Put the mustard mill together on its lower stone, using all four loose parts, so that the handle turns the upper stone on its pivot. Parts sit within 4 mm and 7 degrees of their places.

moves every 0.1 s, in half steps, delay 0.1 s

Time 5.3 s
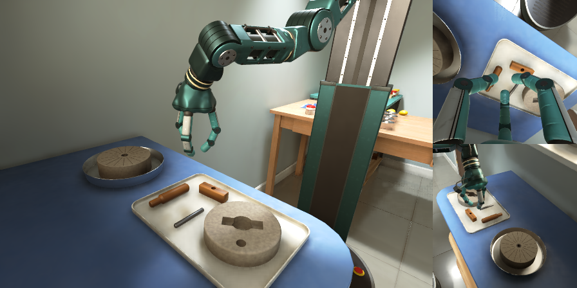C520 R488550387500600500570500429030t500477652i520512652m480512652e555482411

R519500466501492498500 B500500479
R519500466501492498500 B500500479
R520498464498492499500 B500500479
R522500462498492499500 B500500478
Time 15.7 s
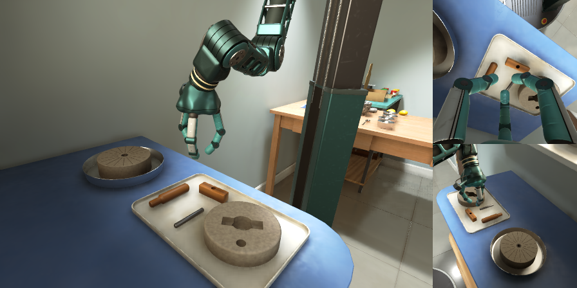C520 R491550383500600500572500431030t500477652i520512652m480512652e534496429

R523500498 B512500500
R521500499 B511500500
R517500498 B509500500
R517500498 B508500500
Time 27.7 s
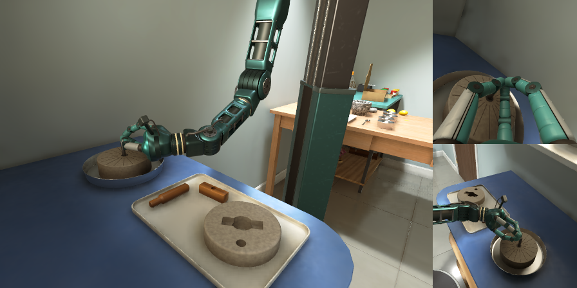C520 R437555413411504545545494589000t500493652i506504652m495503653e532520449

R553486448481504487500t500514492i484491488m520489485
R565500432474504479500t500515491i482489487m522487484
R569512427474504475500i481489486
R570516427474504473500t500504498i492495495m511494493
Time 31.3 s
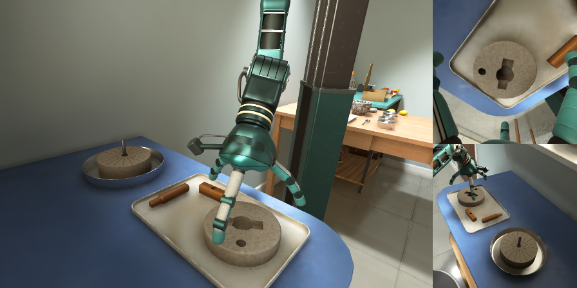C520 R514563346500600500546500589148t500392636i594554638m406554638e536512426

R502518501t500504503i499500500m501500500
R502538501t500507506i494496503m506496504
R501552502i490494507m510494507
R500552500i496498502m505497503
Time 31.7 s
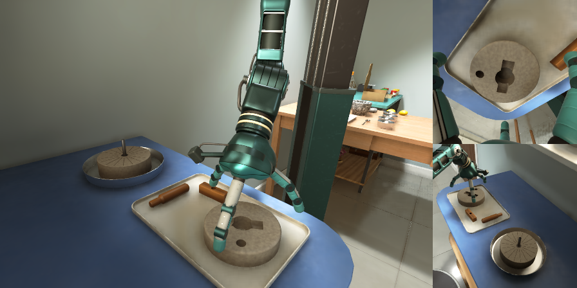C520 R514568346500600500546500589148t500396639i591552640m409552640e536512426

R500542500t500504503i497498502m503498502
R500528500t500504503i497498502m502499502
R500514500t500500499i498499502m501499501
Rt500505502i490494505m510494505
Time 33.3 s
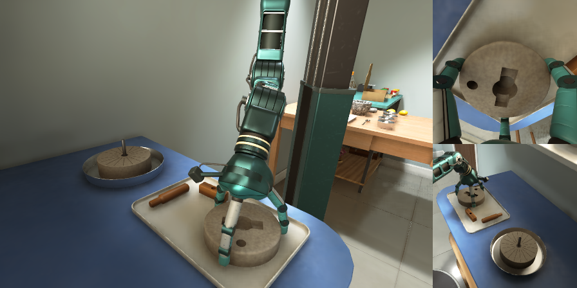C520 R514576346500600500546500589146t500418652i570541652m430540652e536512426

Rt500527505i459476503m541476503
hold
hold
R498486499
R495470503500502500500
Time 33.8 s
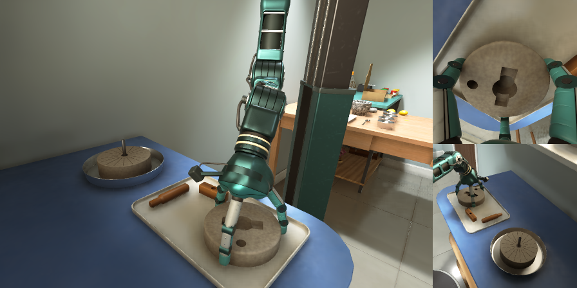C520 R514576346500600500546500589143t500419653i569540653m432540653e536512426

R477452509498510499500
R459440516498522501500
R442438531499532502500
R439452538500536500500
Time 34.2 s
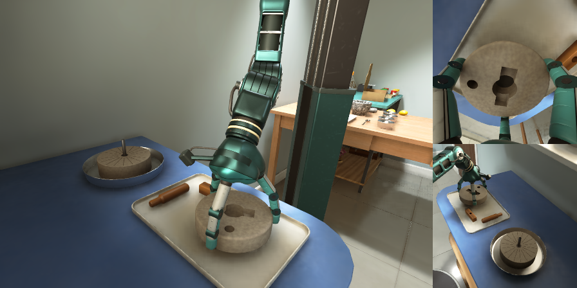C520 R509569349500600500555500584143t500419653i569540653m432539653e535513428

R436464541500538500500
R438474542500540500500
R438472540499540502500
R440472540499538502500
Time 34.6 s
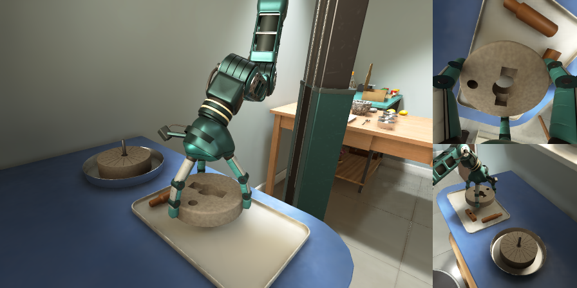C520 R495563357501600500576500565143t500419653i569540653m432539653e532513430

R441472543499538502500
R443470545499538502500
R445470546502538501500
R445470544502538501500
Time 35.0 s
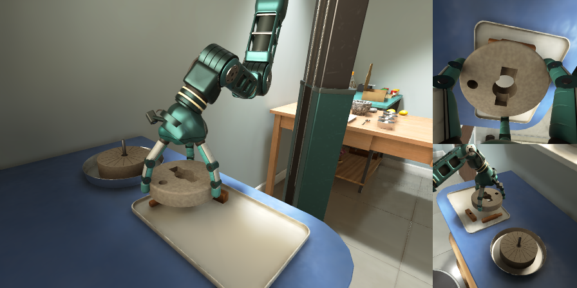C520 R483559366500600499591501541143t500419653i569540653m432539653e528514432

R447470546502538501500
R448470549500538500500
R448470550500538500500
R447470552500540500500
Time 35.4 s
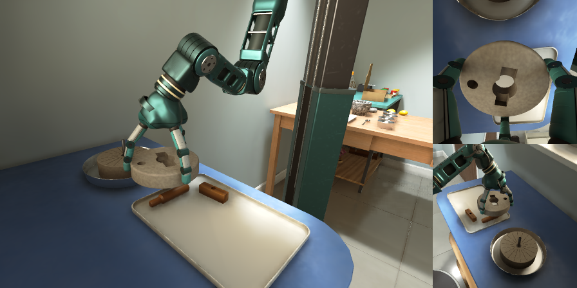C520 R471555375500600500599500515143t500419653i569540653m432539653e524513432

R447468552500540500500
R449468555500538500500
R446466556501538502500
R444464556501538502500
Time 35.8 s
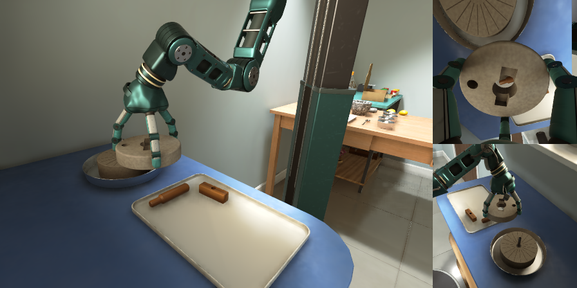C520 R460550386501600499599499486143t500419653i569540653m432539653e518511433

R443462553501538502500
R442464555502538501500
R445466554502538501500
R450472551500538500500
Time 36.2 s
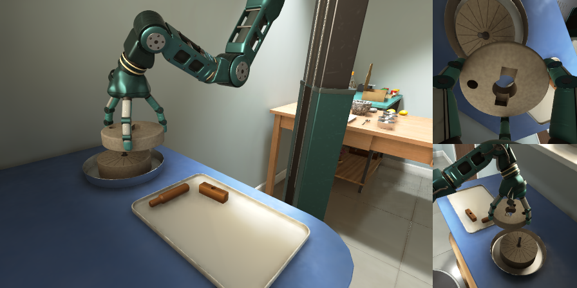C520 R447545397500600500591500460143t500419653i569540653m432539653e511508433

R459480545500538500500
R465488540500538500500
R473494534500538500500i460476503m539476503
R477502531500540500500
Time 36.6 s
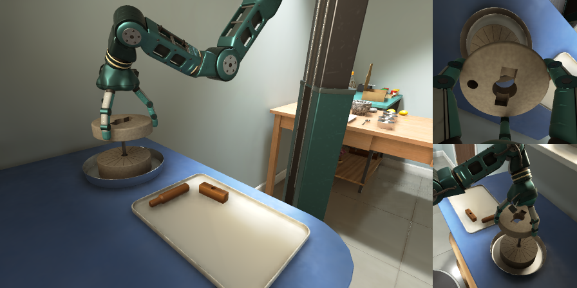C520 R438543405500600500577500436143t500419653i569540653m432539653e503504433

R482508528500538500500
R484514529500538500500
R487526526499534502500
R492538523499530502500i461476503m539476503
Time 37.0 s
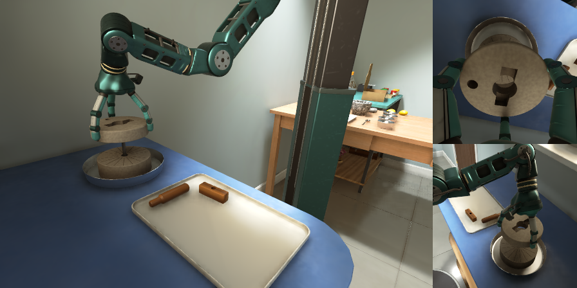C520 R434547411500600499556499417143t500419653i569540653m432539653e498501434

R498550514500518500500i461476503m539476503
R501552504i461476503m539476503
R502544501i461476503m539476503
R502528501i461476503m539476503
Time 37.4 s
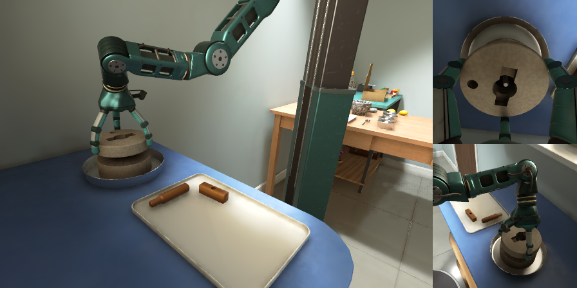C520 R433559413501600499547499412143t500419653i569540653m432539653e497500435

R502508501i461476503m539476503
Ri461476503m538476503
Ri461476503m538476503
Ri461476503m538476503
Ri461476503m538476503
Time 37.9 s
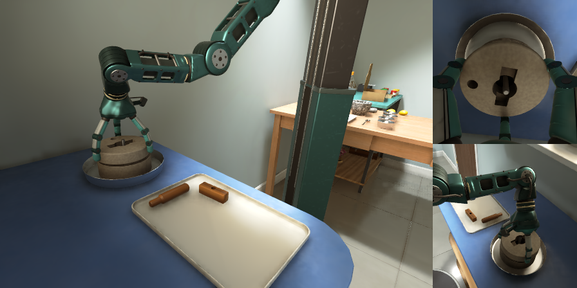C520 R433563413500600499547499412143t500419653i569540653m432539653e497500435

Ri461476503m538476503
R502492501i461476503m538476503
R505496503502500501500i461476503m538476503
R505500503t500527505i461476503m538476503
R505502503i461476503m538476503
R502498501i461476503m538476503
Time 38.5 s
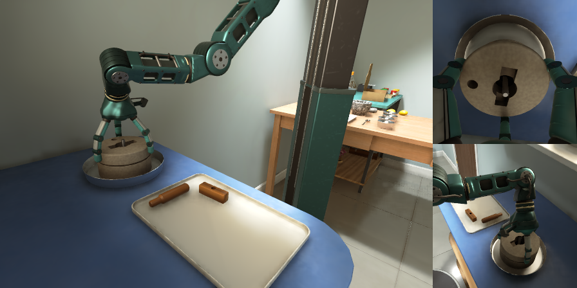C520 R434564414500600500547500412143t500419653i569540653m432539653e497500435

Ri461476503m538476503
Ri461475503m538476503
Ri461475503m538476503
Ri461475503m538476503
R502502501t500513503i480488504m519488504
R502504501t500501500i500500501m500500501
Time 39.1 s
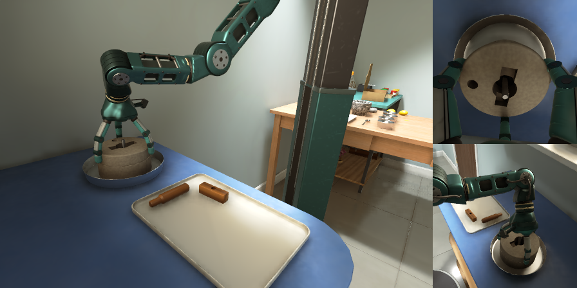C520 R434564414500600500547500412143t500419653i569540653m432540653e497501435

Rt500499500i501500500m499500500
R502502501t500499500i501500500m499500500
R502500501t500499501i500500501m500500501
Rt500498500i501501500m499501500
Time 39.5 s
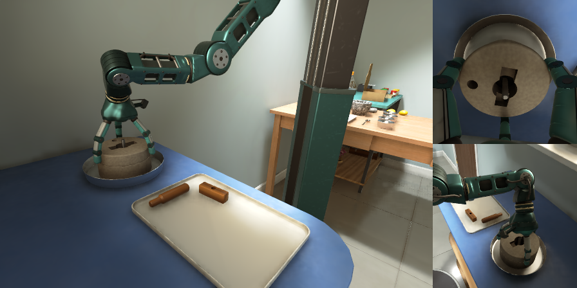C520 R434565414500600500547500412148t500416652i572541652m429541652e497500435

R502498501t500492497i507504497m493504497
Rt500491495i509505495m491505495
Rt500494496i507504496
Rt500499498i503502498m497502497
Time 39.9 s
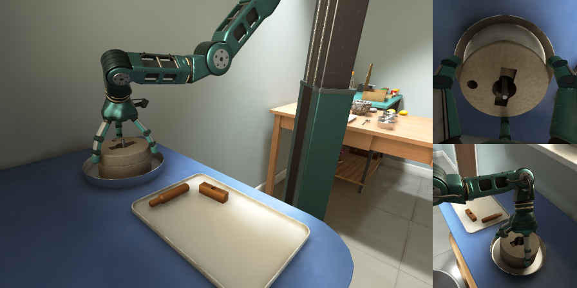C520 R434564414500600500547500412148t500408649i578545649m422545649e497500435

Rt500501500m500500499
hold
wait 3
R498480499
R499456498500498500500
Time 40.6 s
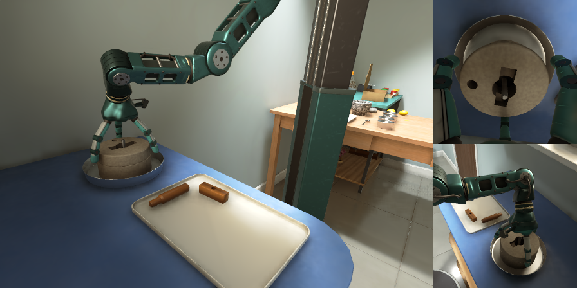C520 R434564414500600500547500412148t500408648i580546648m421546648e497500435

R501426490502488501500
R503406482504476501500t500503502i497498502m500500501
R508394477508468502500t500508505i492495505m505497504
R514396477510462503500t500512504i489494504m509495504
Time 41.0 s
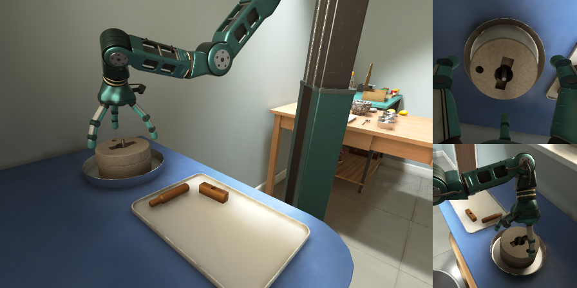C520 R434551412499600501554501416148t500409648i580546648m421546648e498501434

R520404478510462503500t500510503i489494503m511494504
R525410484510462503500t500507501i491495501m509495502
R532420488510460501500i490494500m509495501
R535432491510460503500t500503500i490494500m511494500
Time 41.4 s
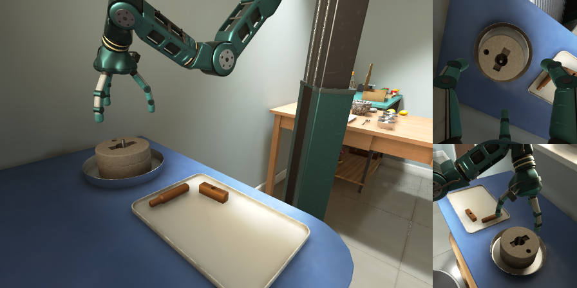C520 R438530408496600507574508433141t500421653i567539653m431540652e500501430

R539448492510462503500t500506500i490495500m510494500
R541464492510462503500t500509500i490494500m510494500
R542488490508462502500t500509499i490494500m510494500
R545514487506460502500t500508499i490494500m510494500
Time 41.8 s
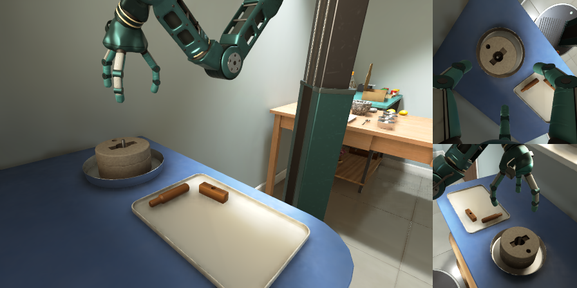C520 R445519406491599512589514457118t500428653i555532653m443533653e505503429

R548540481502460499500t500508500i490494500m510494500
R549560478499460498500t500509500i490494500m510494500
R555576473495462495500t500509500i490494500m510494500
R559582470494462492500t500510500i490494500m510494500
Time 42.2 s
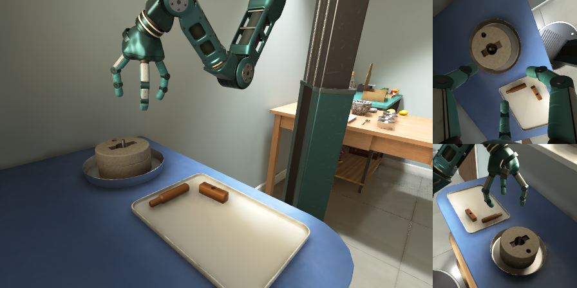C520 R455526403487599511598514485092t500439653i543525653m455526653e515510434

R561574470494462492500t500509500i489494500m510494500
R559562470494462492500t500510500i490494500m510494500
R557552471496462493500t500512500i495497500m509495500
R555542471500460494500t500512500i496498500m505497500
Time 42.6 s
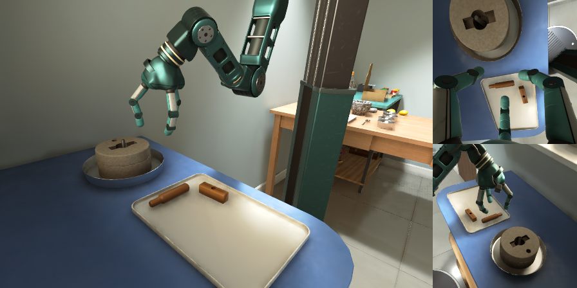C520 R468541397490599504599509512065t500451653i531518653m467519653e526517442

R553534472502460494500t500512500m504498500
R551530472501460496500t500502499i496498499m504498499
R550532474499462496500t500509497i486492495m515492495
R554536475500462494500t500504500i500500499m501500500
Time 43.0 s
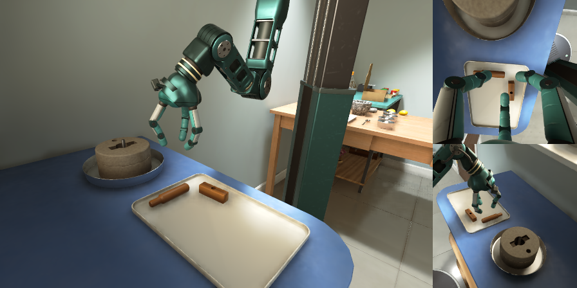C520 R479549391493600503592505539049t500464652i527515653m473516652e532519447

R558538476500460494500t500503501i503502501m497502501
R560540476500460494500i506503502m494503502
R560542476498462493500t500501500i503502501m496502501
R557540478498464493500t500502500
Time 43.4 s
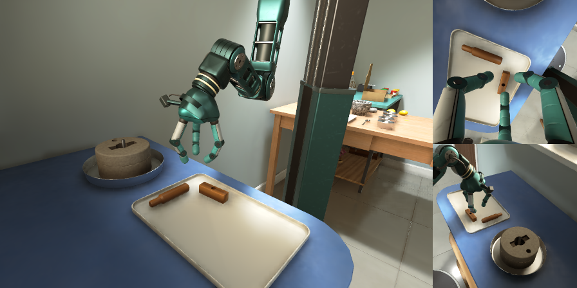C520 R491556386496600502577502564044t500467652i525515652m475514652e536521451

R546532483497472495500
R532520488499480496500
R516510494499488498500
hold
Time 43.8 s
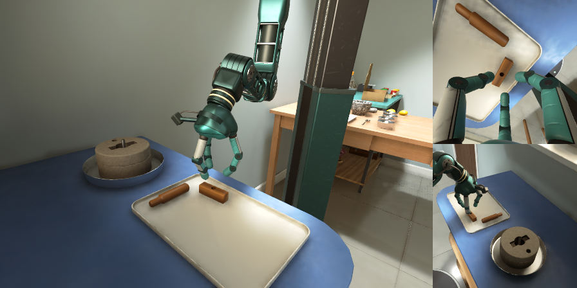C520 R501563382499600500562500578045t500469652i526515652m473515652e539521454

hold
hold
R500516500
R500532500500502500500
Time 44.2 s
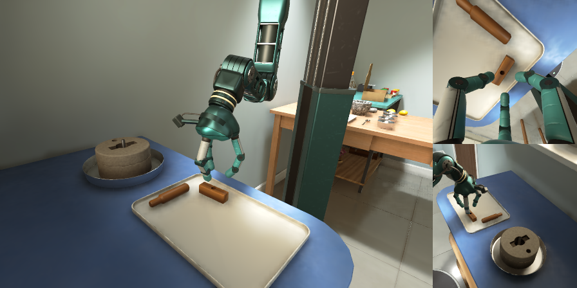C520 R501564382500600500561500580045t500469652i526515652m473515652e539522454

R499544502
R500544500
R500536500
R500524500
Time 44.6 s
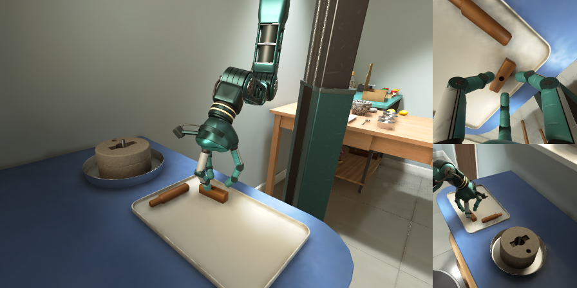C520 R501571382500600500561500579045t500469652i526515652m473515652e540522455

R500512500
hold
hold
Rt500503500i498499500m502499500
Rt500505500i496498500m504498500
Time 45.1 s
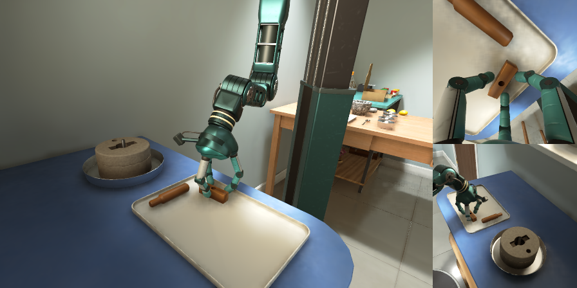C520 R501575382500600500561500579045t500469652i526515652m473515652e540522456

Rt500505500m504497500
Rt500505500i496498500m504497500
Rt500505500i496498500m504497500
Rt500505500i496498500m504497500
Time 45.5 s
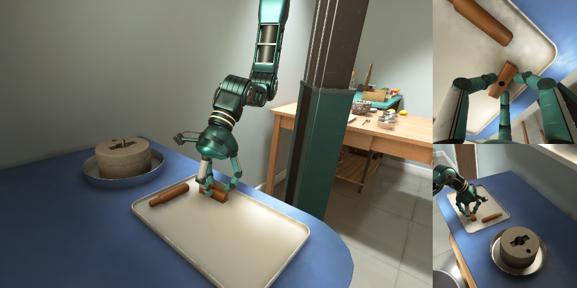C520 R501575382500600500561500579034t500475653i522513652m478513653e540522456

Rt500499500i501500500m505497500
Rm505497500
Rt500503499i499499500m502499499
Rt500508498i494496498m505497497
Rt500511496i490494496m508495495
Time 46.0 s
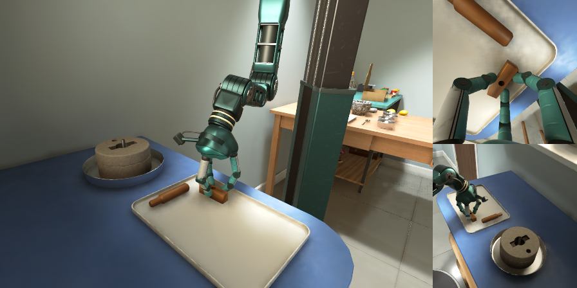C520 R501575382500600500561500579032t500474653i522513652m482511653e540522456

Rt500512496i488493495m511494495
Ri491495496
Ri494497498m508495496
Rt500512495i493496497
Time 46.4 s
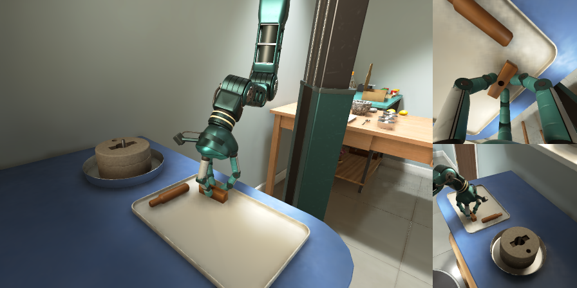C520 R501575382500600500561500579025t500475653i516509651m484509651e540522456

hold
hold
R500484500
R496468501500502500500
R482460506500512500500
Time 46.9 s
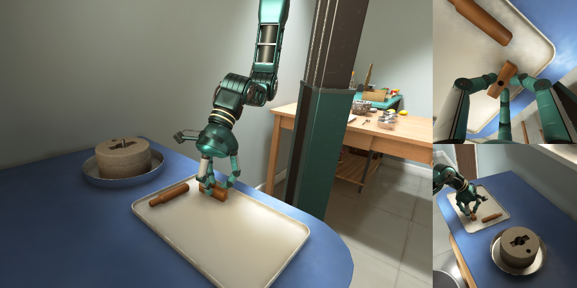C520 R501573382500600500561500579024t500475653i516509651m485509651e540522456

R465460514500524500500
R454464519500534500500
R447472521500538500500
R446476523500540500500
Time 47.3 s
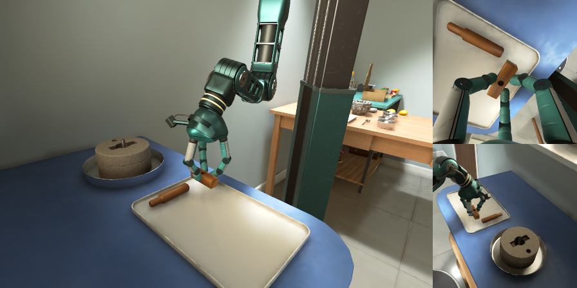C520 R494565385500600499575500567024t500475653i516509651m485509651e538521454

R446476523500540500500
R446476523500540500500
R446474525502540501500
R446472525502538501500i495495497m506495497
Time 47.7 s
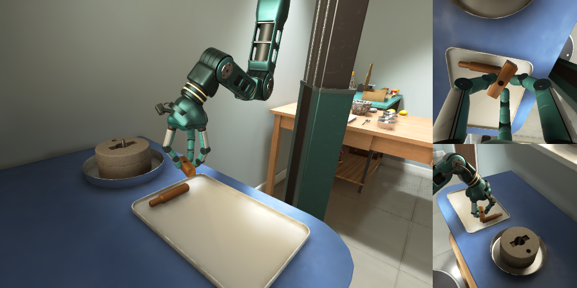C520 R483560389500600499591500542024t500475653i516509651m485509651e534521451

R446472523502538501500i495495497m506495497
R446474523502540501500i495495497m506495497
R448474524502540501500i495495497m506495497
R448474526501540502500i495495497m506495497
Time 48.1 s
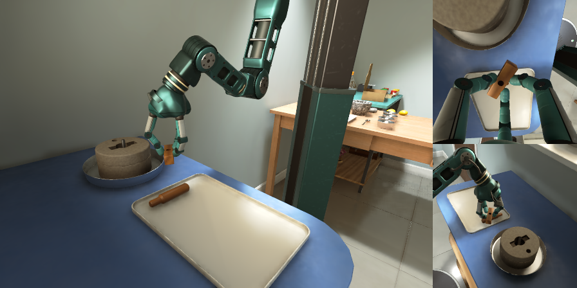C520 R471555394500600500599500515024t500475653i516509651m485509651e529519446

R448474526501538502500i495495497m506495497
R445476527499538502500i495495497m506495497
R445478527500540500500i495495497m506495497
R445482529502540501500i495495497m505495497
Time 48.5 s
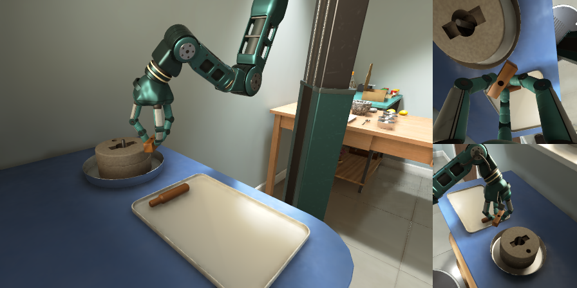C520 R460550400499600500599501487024t500475653i516509651m485509651e522516442

R445484529503540503500i495495497m505495497
R445490529503540505500i495495497m505495497
R445492529503538505500t500513495i495494497m505495497
R447496530503538505500i495494497m505495497
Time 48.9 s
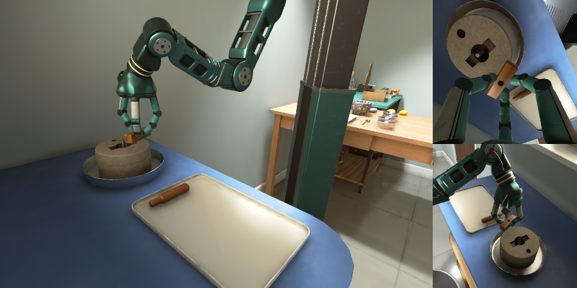C520 R449547405498600501591503459024t500475653i516509651m485509651e514512439

R447496528503538505500i495494497m505494497
R454500525503534505500i495494497m505494497
R463502523503526505500i495494497m505494497
R477512517503518505500i495494497m505494497
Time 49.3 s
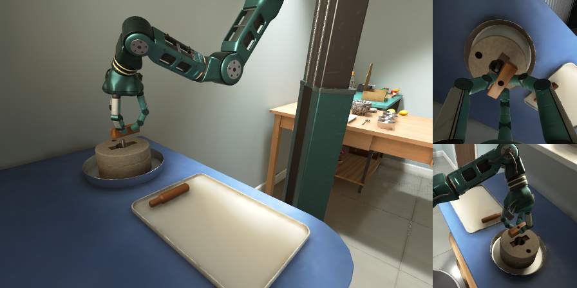C520 R438546411496600504578506438024t500475653i516509651m485509651e506507437

R485518511503510503500i495494497m505494497
R495516505502504501500i496494497m505494497
Ri496494497m505494497
Ri496494497m505494497
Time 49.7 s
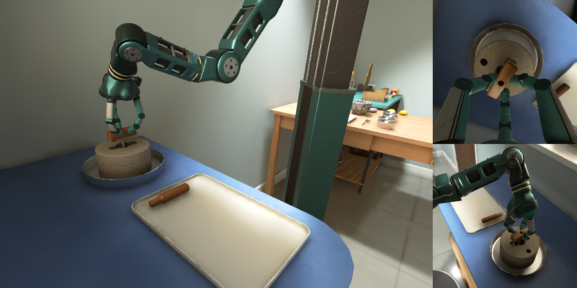C520 R435549413494600506574508433024t500475653i516509651m485509651e504506436

R500500500i496494497m504494497
Ri496494497m504494497
R500504500i496494497m504494497
R501508498i496494498m504494498
R501512498498502499500i496494498m504494498
R501512498i496494498m504494498
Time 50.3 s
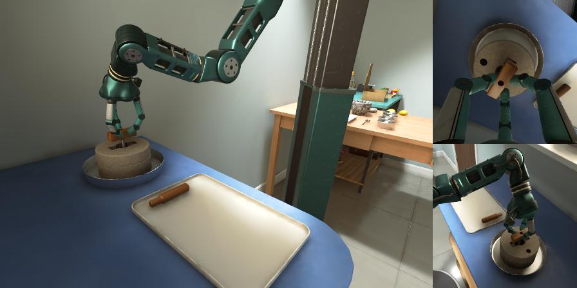C520 R435550413494600506574508433024t500475653i516509650m485509651e504506436

R500512500i496494497m504494497
R500512500i496494497m504494497
R500512500i496494497m504494497
R500512500i496494497m504494497
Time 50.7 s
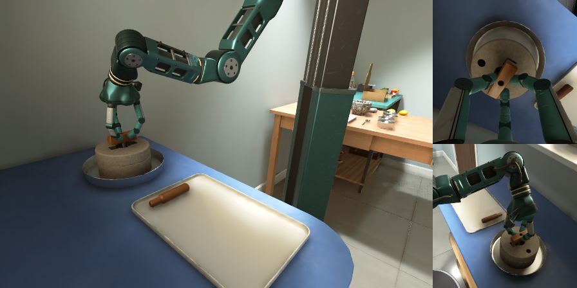C520 R435553413495600505573507432024t500475653i516509651m484509651e504506436

R500512500i496494497m504494497
R500512500i496494498m504494498
R500512500i496494498m504494498
R500512500i496494498m504494498
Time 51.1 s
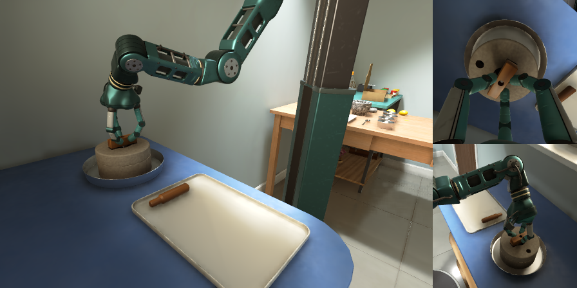C520 R435555412495600505573507432024t500475653i516509651m484509651e504506437

R500512500i496493497m504494497
R500510500i496493497m504494497
Ri496493497m504494497
Ri496493497m503494498
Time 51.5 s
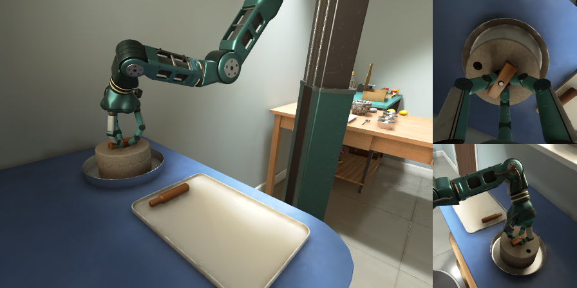C520 R435558412495600505573507432024t500475653i516509651m484509651e504506437

Ri496493497m503494498
Ri497493497m503494498
Rt500509497i498496498m502496498
Rt500502500i499499500m501499500
R500498500t500499500i501500500m499500500
